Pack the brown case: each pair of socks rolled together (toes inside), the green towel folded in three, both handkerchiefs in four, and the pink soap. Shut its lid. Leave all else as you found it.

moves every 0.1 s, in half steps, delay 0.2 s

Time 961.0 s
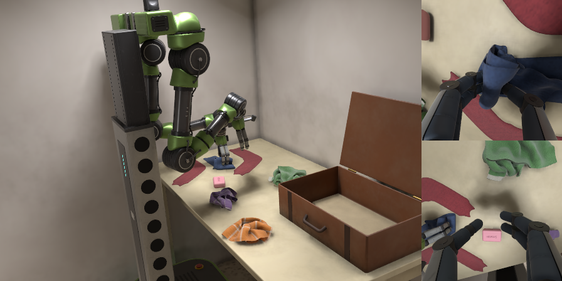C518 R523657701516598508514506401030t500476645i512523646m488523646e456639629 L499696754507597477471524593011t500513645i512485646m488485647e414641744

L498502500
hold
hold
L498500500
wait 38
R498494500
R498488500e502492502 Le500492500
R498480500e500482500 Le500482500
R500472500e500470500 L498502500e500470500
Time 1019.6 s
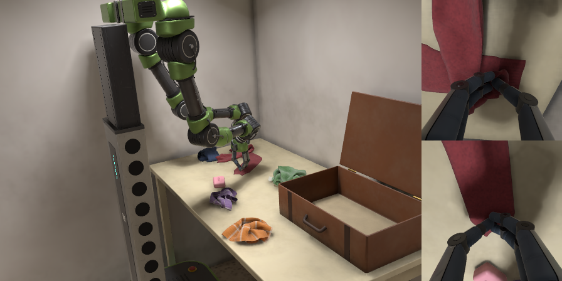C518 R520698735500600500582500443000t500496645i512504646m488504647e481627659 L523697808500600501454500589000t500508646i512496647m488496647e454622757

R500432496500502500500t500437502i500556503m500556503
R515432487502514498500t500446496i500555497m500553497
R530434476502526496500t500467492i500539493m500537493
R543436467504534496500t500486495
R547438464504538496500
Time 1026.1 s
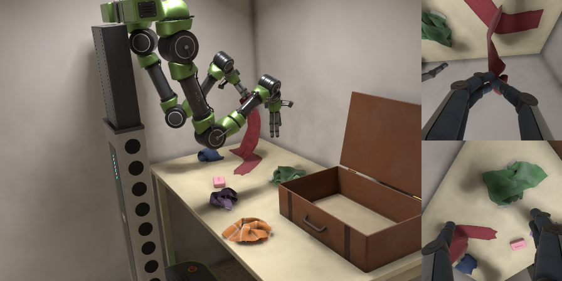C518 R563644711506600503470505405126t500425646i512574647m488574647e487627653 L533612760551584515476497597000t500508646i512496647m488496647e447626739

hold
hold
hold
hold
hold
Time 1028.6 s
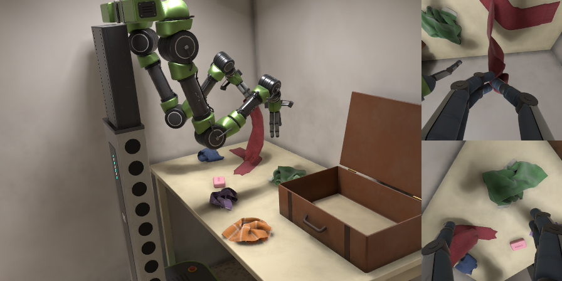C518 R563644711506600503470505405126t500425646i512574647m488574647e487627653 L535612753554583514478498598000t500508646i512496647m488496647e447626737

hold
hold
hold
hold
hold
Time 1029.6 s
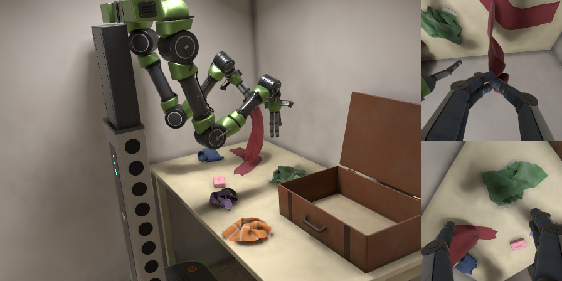C518 R563644711506600503470505405126t500425646i512574647m488574647e487627653 L535612753554583514478498598000t500508646i512496647m488496647e447626737

hold
hold
hold
hold
hold
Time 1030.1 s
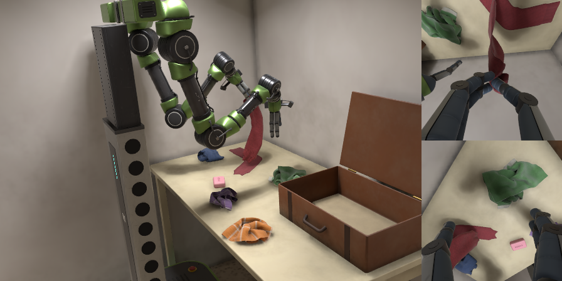C518 R563644711506600503470505405126t500425646i512574647m488574647e487627653 L535612753554583514478498598000t500508646i512496647m488496647e447626737

hold
hold
hold
hold
hold
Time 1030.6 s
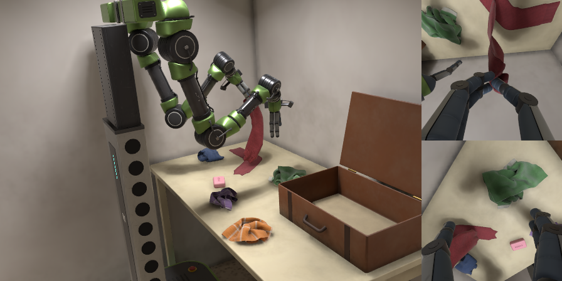C518 R563644711506600503470505405126t500425646i512574647m488574647e487627653 L535612753554583514478498598000t500508646i512496647m488496647e447626737

hold
L493494487500502498500
L488490473502506496500
L485488463503508492500
L483488458505508492500
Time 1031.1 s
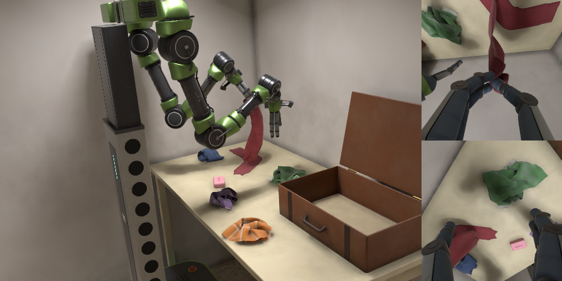C518 R563644711506600503470505405126t500425646i512574647m488574647e487627653 L535611751555582513479498598000t500508646i512496647m488496647e447626736

L483488458505508492500
L483488458505510492500
L482490454503510492500
L478494450501510492500
L476498448499510492500
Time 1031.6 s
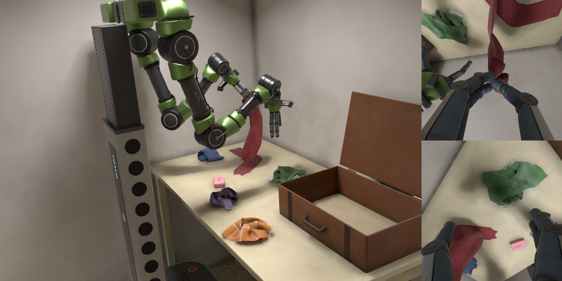C518 R563644711506600503470505405126t500425646i512574647m488574647e487627653 L532609742560579512486496599000t500508646i512496647m488496647e443627734

L474500446499510492500
L474500446499510492500
L475500444500508494500
L477498444500508494500
L478498446500508494500
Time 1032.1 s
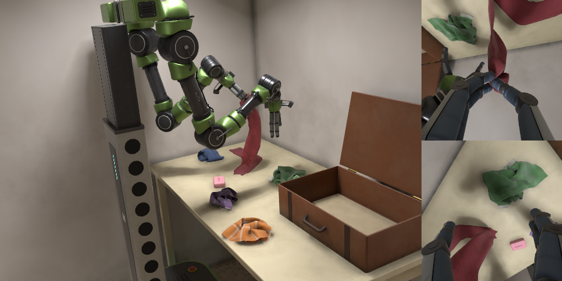C518 R563644711506600503470505405126t500425646i512574647m488574647e487627653 L528609731565575508492497600000t500508646i512496647m488496647e437628733

L483500462
hold
L495500494498502498500
hold
hold
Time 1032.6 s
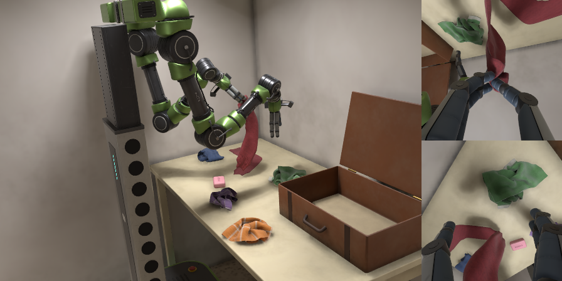C518 R563644711506600503470505405126t500425646i512574647m488574647e487627653 L525609724568574506495497600000t500508646i512496647m488496647e434628733

hold
hold
hold
hold
hold
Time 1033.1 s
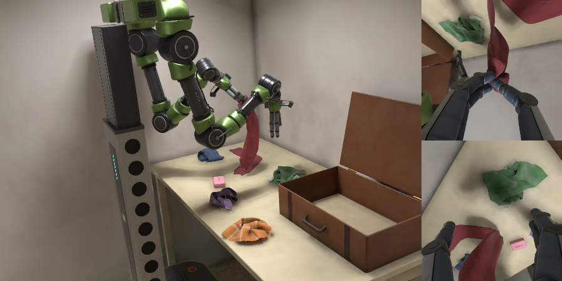C518 R563644711506600503470505405126t500425646i512574647m488574647e487627653 L526609724568573505496497600000t500508646i512496647m488496647e434629733

hold
hold
hold
hold
hold
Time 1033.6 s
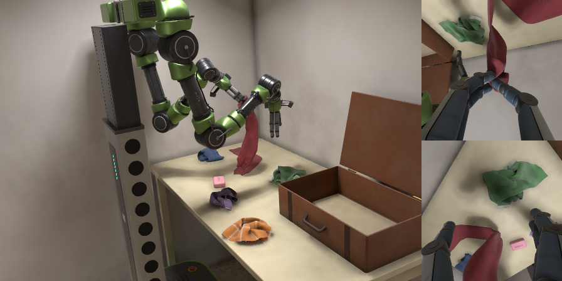C518 R563644711506600503470505405126t500425646i512574647m488574647e487627653 L526609724568573505496497600000t500508646i512496647m488496647e434629733

hold
hold
hold
hold
hold
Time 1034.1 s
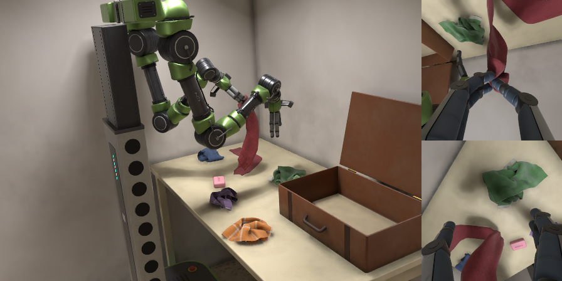C518 R563644711506600503470505405126t500425646i512574647m488574647e487627653 L526609724568573505496497600000t500508646i512496647m488496647e434629733

hold
L498512500500500502500
L498524502500498506500
L497534512497498508500
L498534526497496510500
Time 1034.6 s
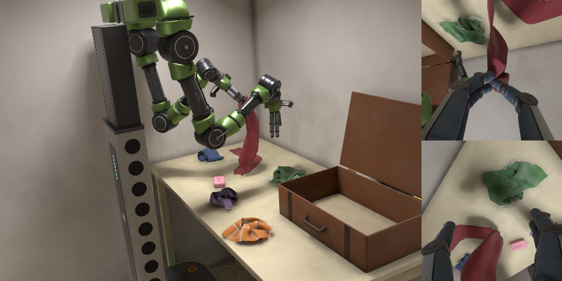C518 R563644711506600503470505405126t500425646i512574647m488574647e487627653 L526609724567574505496497600000t500508646i512496647m488496647e434629733

L497534536497496512500
L497534540497496512500
L497532538497494512500
L497530534497494512500
L497528532497494512500
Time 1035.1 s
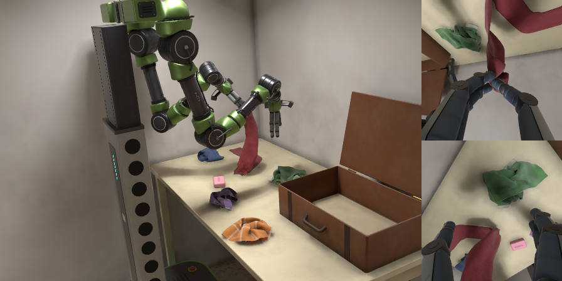C518 R563644711506600503470505405126t500425646i512574647m488574647e487627653 L525617730561579505493499600000t500508646i512496647m488496647e432629735

L498528530497496510500
L498528530497496510500
L498530530497496510500
L497530532499496512500
L498530530499496510500
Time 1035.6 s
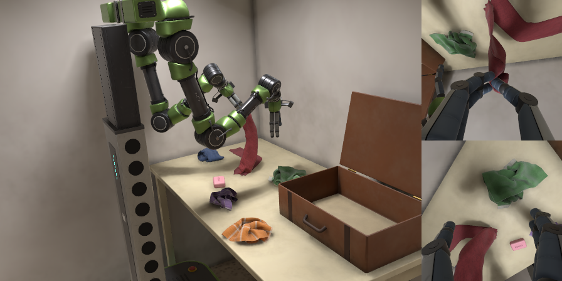C518 R563644711506600503470505405126t500425646i512574647m488574647e487627653 L525624737554584505489501599000t500508646i512496647m488496647e431629737

L497530532497496510500
L497532532497496510500
L497532534497496508500
L497532534497496508500
L497534534497496508500
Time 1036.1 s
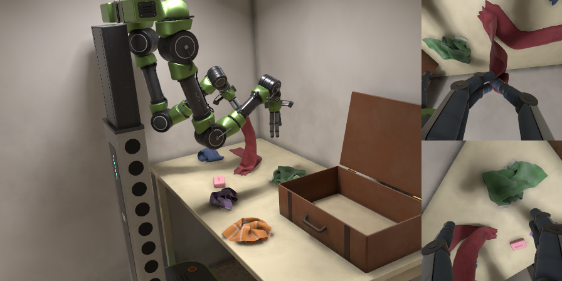C518 R563644711506600503470505405126t500425646i512574647m488574647e487627653 L525630743548587505487501599000t500508646i512496647m488496647e431629738

L499534534497496508500
L497534534499496508500
L497534534499496508500
L497534534499496508500
L497534534497496508500
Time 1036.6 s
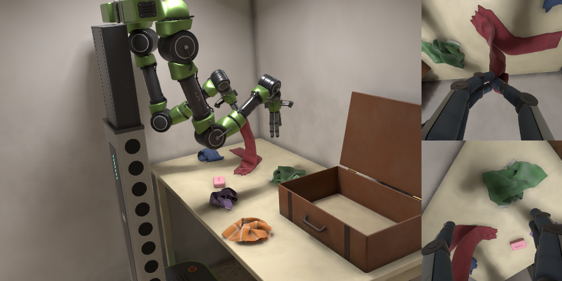C518 R563644711506600503470505405126t500425646i512574647m488574647e487627653 L525637750543590505484502599000t500508646i512496647m488496647e429629739

L497534534497496508500
L497532532497498508500
L498524522
L499512512
hold
